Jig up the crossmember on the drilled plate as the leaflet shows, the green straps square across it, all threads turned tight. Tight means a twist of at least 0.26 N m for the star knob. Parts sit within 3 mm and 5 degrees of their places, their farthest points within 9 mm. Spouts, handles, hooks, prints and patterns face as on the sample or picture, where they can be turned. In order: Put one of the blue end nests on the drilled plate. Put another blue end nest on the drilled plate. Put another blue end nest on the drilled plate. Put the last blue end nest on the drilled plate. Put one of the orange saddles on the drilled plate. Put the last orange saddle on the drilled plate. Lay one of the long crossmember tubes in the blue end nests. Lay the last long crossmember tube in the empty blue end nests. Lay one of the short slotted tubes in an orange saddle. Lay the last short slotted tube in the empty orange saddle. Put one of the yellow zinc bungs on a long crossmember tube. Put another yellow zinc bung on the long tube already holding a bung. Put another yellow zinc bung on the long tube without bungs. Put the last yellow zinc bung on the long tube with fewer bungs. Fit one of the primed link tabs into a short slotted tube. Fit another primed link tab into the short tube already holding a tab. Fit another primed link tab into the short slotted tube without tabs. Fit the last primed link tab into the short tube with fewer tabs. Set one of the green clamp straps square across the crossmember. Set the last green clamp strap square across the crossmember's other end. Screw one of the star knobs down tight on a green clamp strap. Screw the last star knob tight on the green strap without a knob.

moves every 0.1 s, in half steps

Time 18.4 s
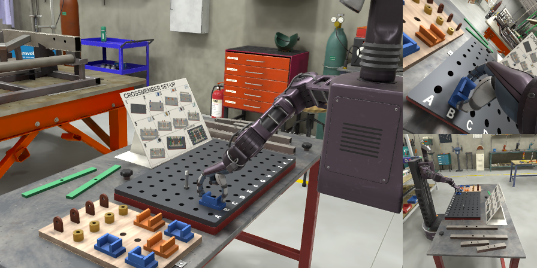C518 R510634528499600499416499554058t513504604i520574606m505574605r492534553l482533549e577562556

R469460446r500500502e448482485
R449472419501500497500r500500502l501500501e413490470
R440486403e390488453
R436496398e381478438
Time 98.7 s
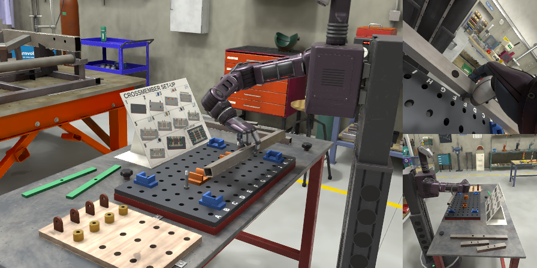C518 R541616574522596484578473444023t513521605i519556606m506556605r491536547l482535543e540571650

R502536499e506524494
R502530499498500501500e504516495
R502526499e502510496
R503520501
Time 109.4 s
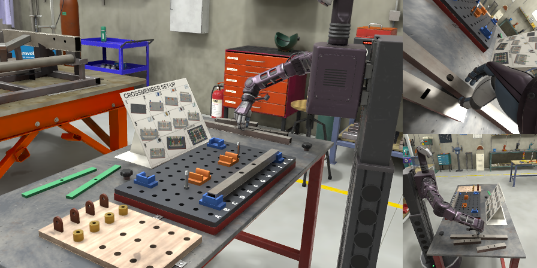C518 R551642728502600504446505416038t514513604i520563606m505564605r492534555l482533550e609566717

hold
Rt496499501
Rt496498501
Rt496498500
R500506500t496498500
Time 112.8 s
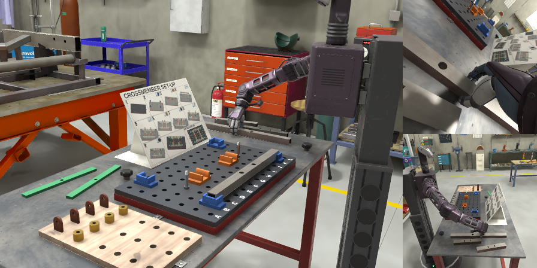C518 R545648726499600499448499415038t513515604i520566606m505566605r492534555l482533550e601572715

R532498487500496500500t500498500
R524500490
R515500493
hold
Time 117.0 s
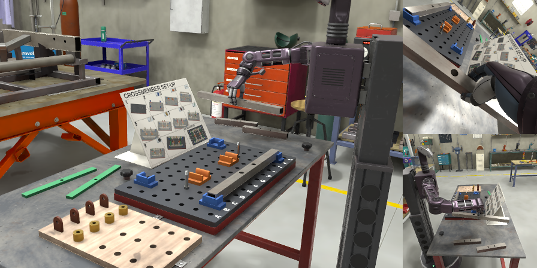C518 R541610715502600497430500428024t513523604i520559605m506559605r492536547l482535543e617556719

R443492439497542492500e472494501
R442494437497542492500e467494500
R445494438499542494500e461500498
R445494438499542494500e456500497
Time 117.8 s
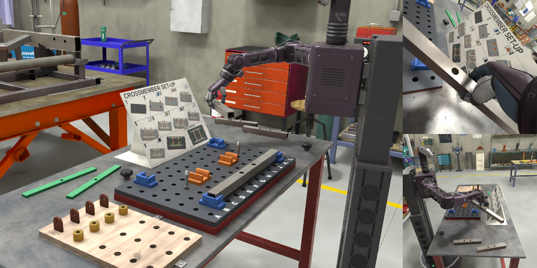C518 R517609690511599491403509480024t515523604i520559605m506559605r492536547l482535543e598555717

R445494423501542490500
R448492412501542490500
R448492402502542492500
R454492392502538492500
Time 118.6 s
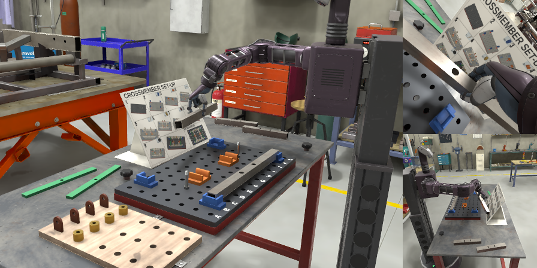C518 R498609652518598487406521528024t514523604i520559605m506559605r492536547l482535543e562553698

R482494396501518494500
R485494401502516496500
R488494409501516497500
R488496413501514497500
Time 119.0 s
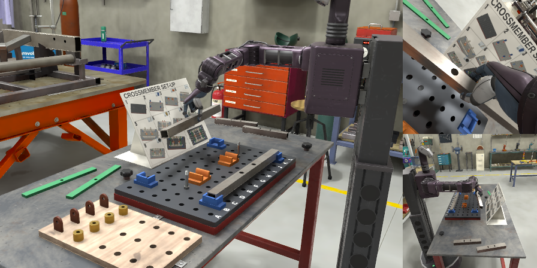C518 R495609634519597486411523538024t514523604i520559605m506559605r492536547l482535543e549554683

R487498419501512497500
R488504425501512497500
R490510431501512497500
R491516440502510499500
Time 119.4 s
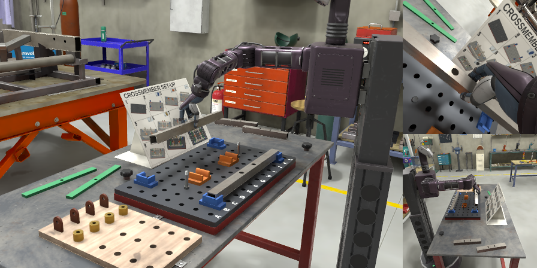C518 R492611617521597484415526547024t514523604i520559605m506559605r492536547l482535543e542554669

R493522448502508499500
R495530458502506499500
R497532469
R499532479500504500500
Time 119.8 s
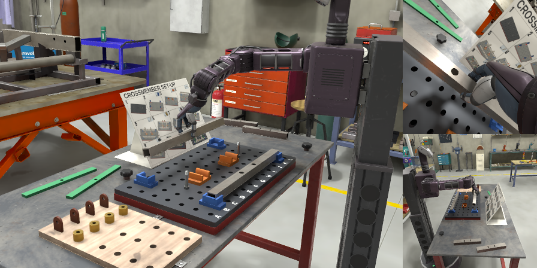C518 R491617609521596484418526551024t514523604i520559605m506559605r492536547l482535543e539557660

R499530487e490458466
R500526493e492466476
R498518497e497494488
R503516498e501530502
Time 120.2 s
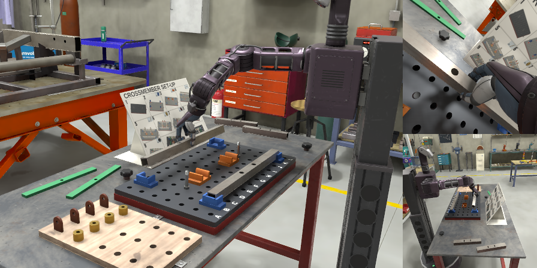C518 R490624606521596484419526552024t514523604i520559605m506559605r492536547l482535543e538555655

R500508500e501522502
R503510501e502522503
R502502499500500500500e501516502
hold
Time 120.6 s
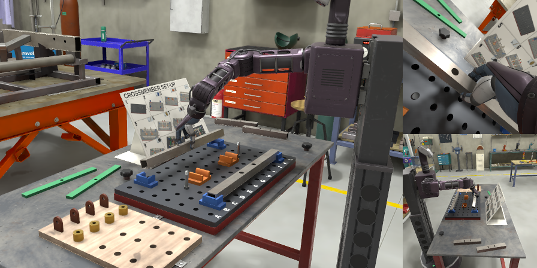C518 R490626607521596484419526552024t514523604i520559605m506559605r492536547l482535543e538559656

hold
hold
hold
hold
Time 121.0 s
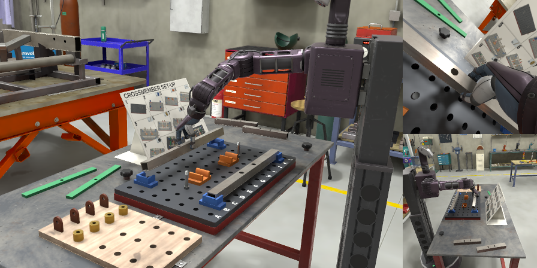C518 R490626607521596484419527552024t514523604i520559605m506559605r492536547l482535543e538560656

hold
hold
R504494500
hold
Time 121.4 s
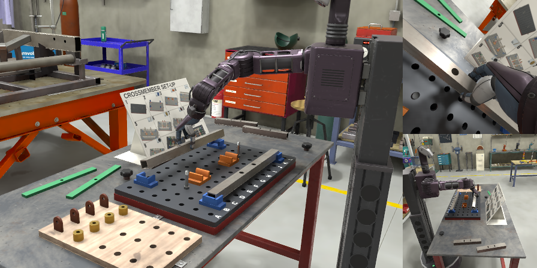C518 R490626607521596484419527552024t514523604i520559605m506559605r492536547l482535543e538560656

R503494501
hold
hold
hold
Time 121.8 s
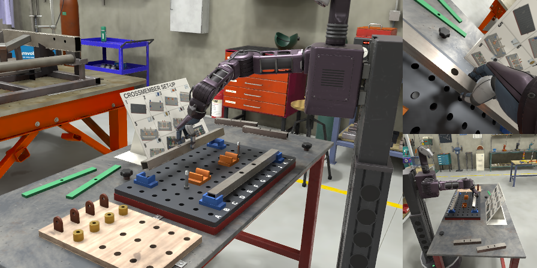C518 R490626607521596484419527552024t514523604i520559605m506559605r492536547l482535543e538560656

hold
hold
R499506498502498499500
R496518498t501528488m499485494e501522490
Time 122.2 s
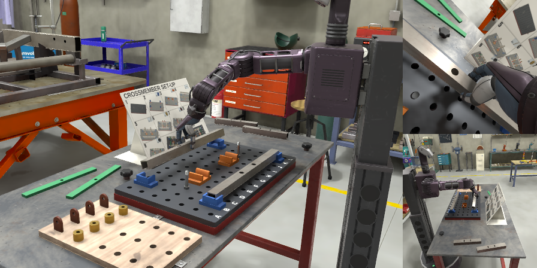C518 R490626607521596484419527552024t514523604i520559605m506559605r492536547l482535543e538560656

R496520498502498499500e502528492
R497516499e504530495
R495508503e503518498
R493502507e502508499
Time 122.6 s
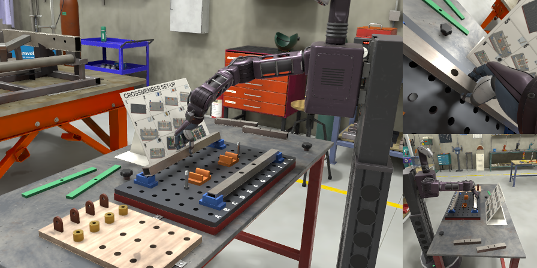C518 R489631607523596485418527551024t513523604i521559605m507559606r492536547l482535543e539565654

R490498506e499500498
R492498505501500502500e499500498
R498498501506500510500e500506500
R503500498512500519500
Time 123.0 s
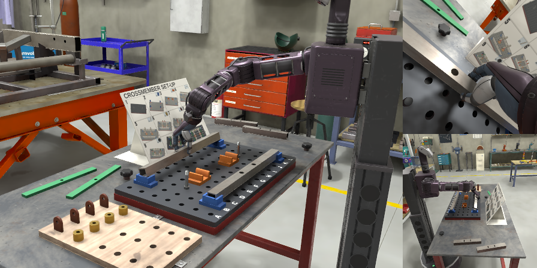C518 R487632608520597486418525552024t513523604i520559605m507559606r492536547l482535543e539566654

R507502496512500523500
R507502496515500524500
R507502496515500524500
R508504497514500522500
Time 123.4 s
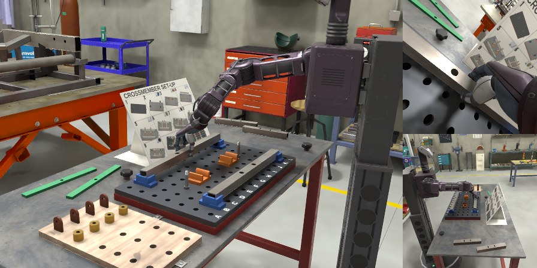C518 R488633608505600496416506553024t513523604i520559605m507559606r492536547l482535543e539567653

R504506500508500514500
R500508500504500507500
R500508500
R500504500t503529488m498486495
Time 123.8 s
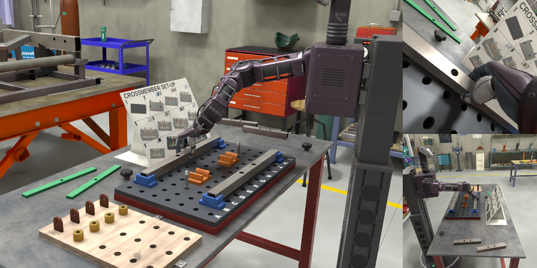C518 R488635608498600500415499553024t513522604i520558605m507558605r492536547l482535543e539569652

hold
hold
R500500500
R500502500
hold
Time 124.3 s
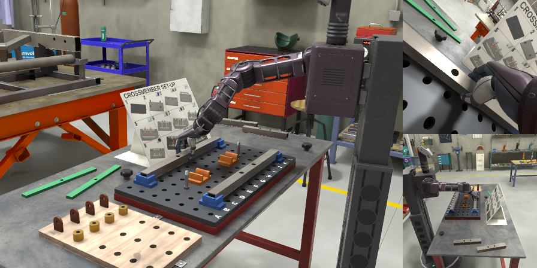C518 R488636608498600500415498553024t513522604i520558605m505558606r492536547l482535543e539569652

R500502500
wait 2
R500506500t501516495i499493498m500493497
Rt500499500i500499500m500499500
Rt500498500i500502500m500502500
R502506499t500497500i500505500m500504500
Rt500494500i500508500m500507500r500500501l500500501
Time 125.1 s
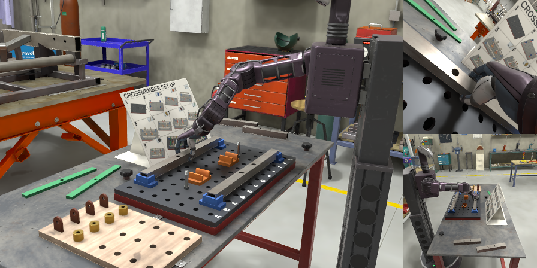C518 R488637608498600500415498553029t513519604i520560605m505560605r492536547l482535543e540570651

Rt500494500i500505500m500505500r500500503l501498502
Rt500496500i500501500m500502500r500499504l500499504
Rt500499500r500498506l500499503
R503488501t500499500i500500501m500501500
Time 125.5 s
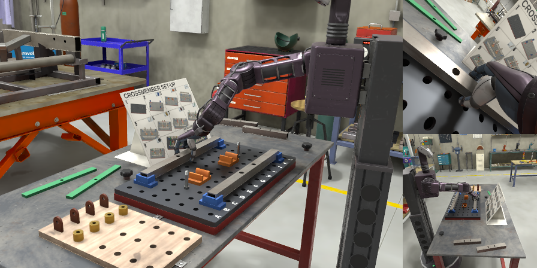C518 R488637608498600500415499553038t513514604i520565605m505565605r492535551l482533546e540570651

R503466505i500501500m500501500l500500501e495466510
R507446526500502500500r500500502l500500501e492440524
R514438553500506500500e496412543
R521448583499510498500l500500501e504404559
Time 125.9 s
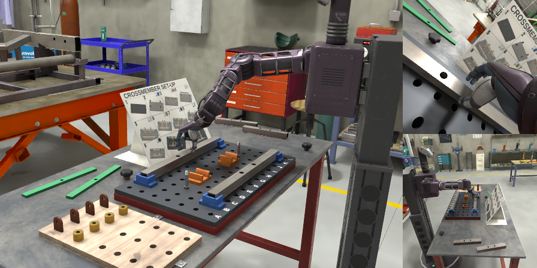C518 R489628613498600500416498555040t513513604i520565605m505566606r492534555l482533547e539560656

R527468603499512498500r500499501l501500501
R529486614501514497500l501500502
R528494617502516499500
R528498617502516499500e530438559
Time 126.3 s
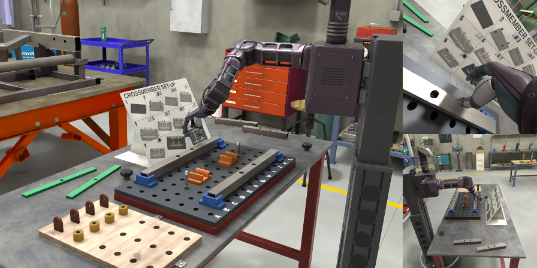C518 R494624634499600500422499562040t513513604i520566605m505566606r492533556l482533549e544551673

R529500614500514500500e532432551
R529496614500514500500e540454560
R532498615499514498500e555492584
R531498617501516497500e557504580
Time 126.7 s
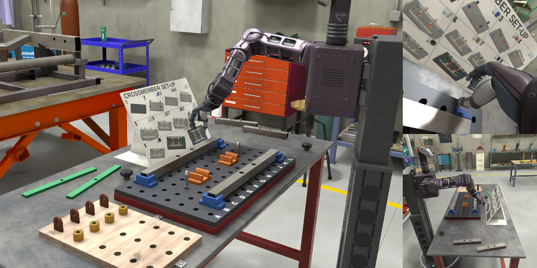C518 R499624654498600499427499568040t513513604i520566605m505566606r492533556l482533550e552541686

R533500616502518499500e560502573
R534500611502520499500e557500561
R536498607500522500500e558500556
R538498610500526500500e561498552
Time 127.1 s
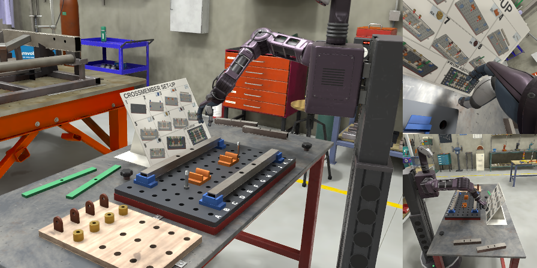C518 R506624678499600499436500577040t513513604i520566605m505566606r492533556l482533550e564542699

R541498611502528499500e565510551
R545498609502532499500e568518549
R548500607502534499500
R550500606500538500500
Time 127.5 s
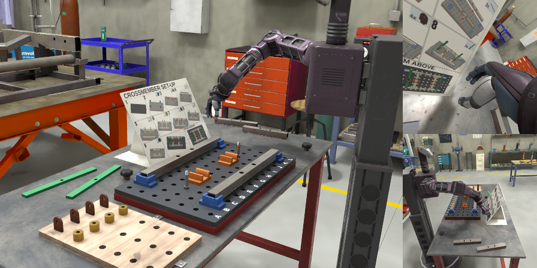C518 R515624703499600499456500590040t513513604i520566605m505566606r492533556l482533550e577544709

R553498604500540500500
R556498604502542499500e553504524
R554498601502540499500e541500517
R551498600502540499500
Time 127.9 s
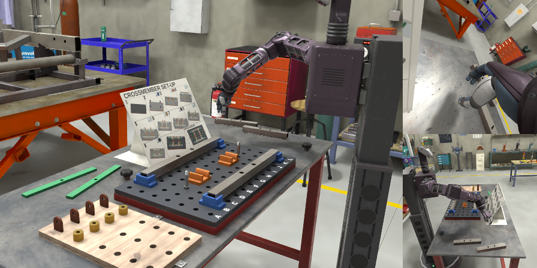C518 R526624724500600499482501598040t513513604i520566605m505566606r492533556l482533550e587545714

R551498600502540499500
R554500601502542499500
R554500601500542500500
R552508598500540500500
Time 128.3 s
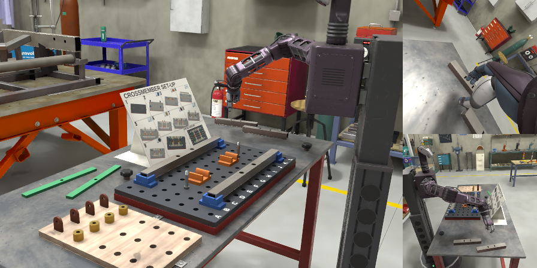C518 R536624744500600499511501599040t513513604i520566605m505566606r492533556l482533550e593547716

R551524593502538499500
R539542574502530499500
R526556550503520501500e485550495
R513556525503512501500
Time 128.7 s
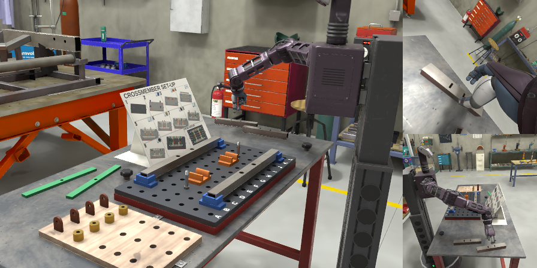C518 R544632760500600499532501595040t513513604i520566605m505566606r492533556l482533550e592554716

R508546509
R503528501
R501514497
R501504497
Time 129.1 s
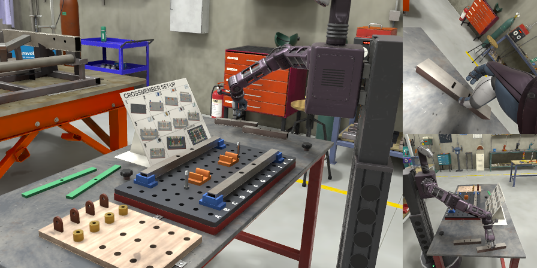C518 R545639761500600500534500594040t513513604i520566605m505566606r492533556l482533550e590559715

R501502497
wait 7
R501498497
hold
hold
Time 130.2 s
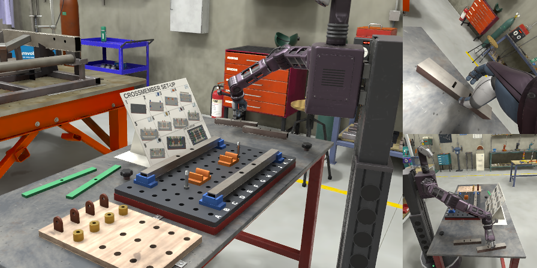C518 R545639761500600500534500594040t513513604i520566605m505566606r492533556l482533550e590559715

R501508497
R499518498
R499522498
R499520498t500505500i500495500m500495500e497524495
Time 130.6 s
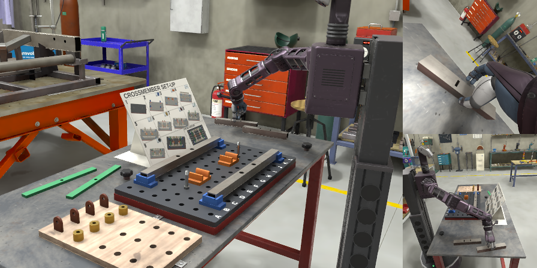C518 R545643761500600500534500594040t513513604i520565605m505566606r492533556l482533550e588561714

R501512497e501518497
R503506498t500505500m500494500
Rt500504500i500496500m500494500
Rt500504500i500496500m500494500
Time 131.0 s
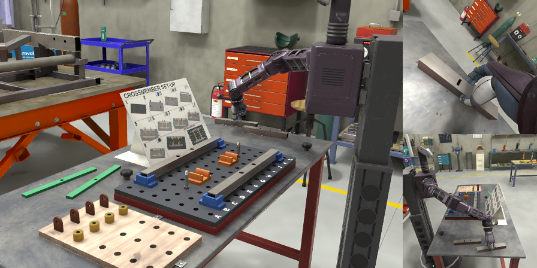C518 R545644761500600500534500594028t513519604i520560605m505559606r492533556l482533550e589564713

Rt500504500i500496500m500499499
Rt500499500i500496500m500500499
Rt500507498i499498499m500495498r500500499
Rt501515496i499494498m500490497r500500497l500500498
Rt502522493i499491497m499488496
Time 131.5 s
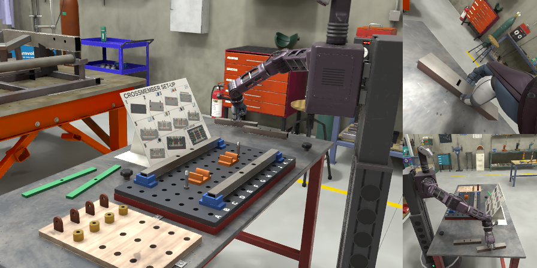C518 R545644761500600500534500594025t513520604i520557605m506557605r492533554l482533549e589563713

Rt502521494
R501490497r500500498l500500498
R501482497r500500498
R501474497r500500498l501500498
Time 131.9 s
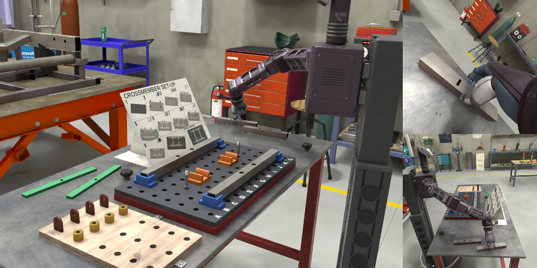C518 R545643761500600500534500594024t513520604i520557605m505557605r492533552l482533546e589563714

R501468497r500500498l501501498
R501476497
R501484497r500500498l500500498
hold
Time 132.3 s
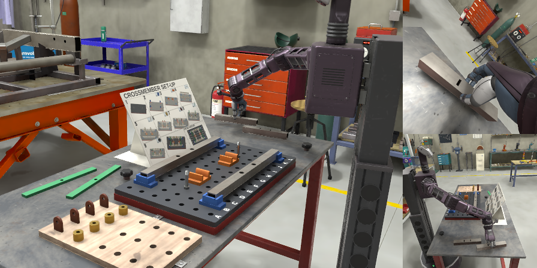C518 R545639761500600500534500594024t513520604i520557605m505557605r492533550l483534544e591561715

hold
Rr499501499l500501499
R503488498
R502472496
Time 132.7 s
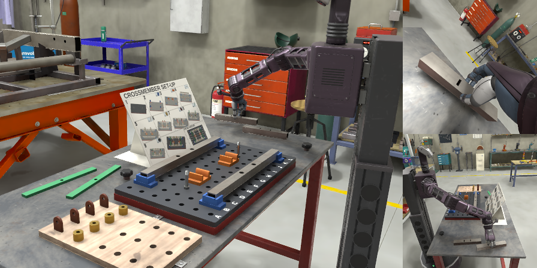C518 R545639761500600500534500594024t513520604i520557605m505557605r491534548l482534543e591560715

R501452494500498500500
R499434491500496500500t501520494r500501499l500501500
R498418485500492500500
R494406471500484500500
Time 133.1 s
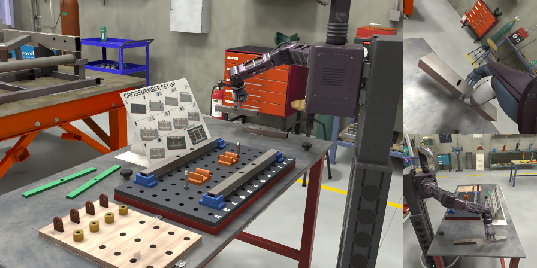C518 R544628760500600500531500595024t513520604i520557605m505557605r491535548l482535543e596555717

R489410453501474502500
R486432436501466502500e544470506
R483460428500460500500e534482505
R481480425500458500500e525490503
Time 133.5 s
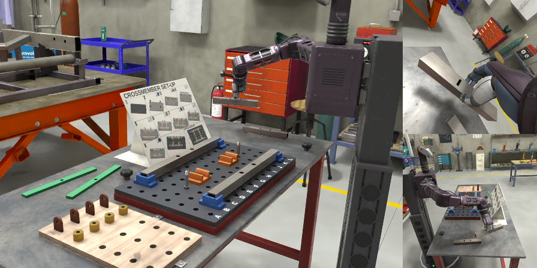C518 R541614747500600501506499600024t513520604i520557605m505557605r492535548l482535543e604549718

R483494423500458500500e523498502
R483498423500458500500e517496501
R483498423500458500500
R481496425501458502500
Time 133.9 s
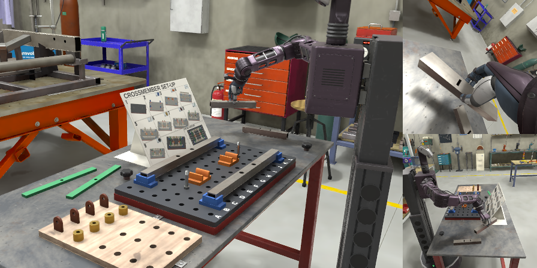C518 R538614735499600501481499598024t513520604i520557605m505557605r492535548l482535543e607549718

R481498425500458500500
R482498426500458500500
R481496425500458500500
R483496423501458502500
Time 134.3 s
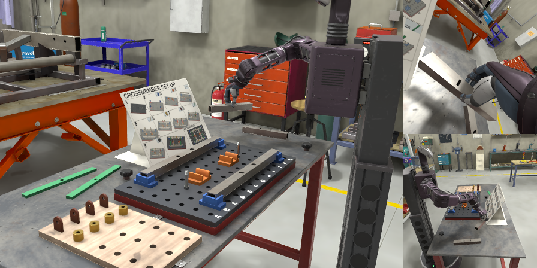C518 R534614720499600501454498589024t513520604i520557605m505557605r492535548l482535543e608549718

R482496422501458502500
R483498423500458500500e490494499
R482498426500458500500e485492498
R484496425502458499500
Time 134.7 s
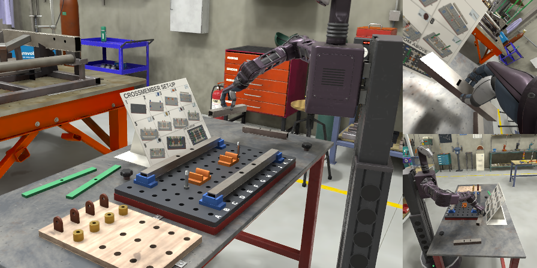C518 R530614704498600502428497569024t513520604i520557605m505557605r492535548l482535543e605549718

R486496424503458501500
R486496424501458502500
R488498425500460500500
R492498423502460499500
